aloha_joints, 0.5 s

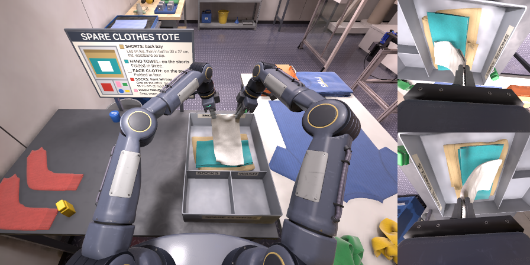R joints 9 56 23 49 -23 79 -80, 642 -179 230, 0 28 -96, -100 1 0, 6. L joints -12 76 47 31 -49 85 -56, 642 -69 230, 0 -28 -96, 100 -1 0, 3. Torso joints 574. Base. Head 0 49. Camera 53 -1 785, 66 0 -75, 0 -100 0
[-0.202, 1.324, 0.822, 0.534, -0.856, 1.482, -0.984, 0.03, 0.154, 0.970, 0.402, 0.856, -0.399, 1.372, -1.395, 0.06, 0.574, 0.000, 0.000, 0.000, 0.001, 0.850]

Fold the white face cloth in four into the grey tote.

[-0.209, 1.274, 0.831, 0.544, -0.831, 1.520, -0.977, 0.00, 0.146, 0.919, 0.412, 0.858, -0.382, 1.420, -1.387, 0.04, 0.574, 0.000, 0.000, 0.000, 0.002, 0.848]
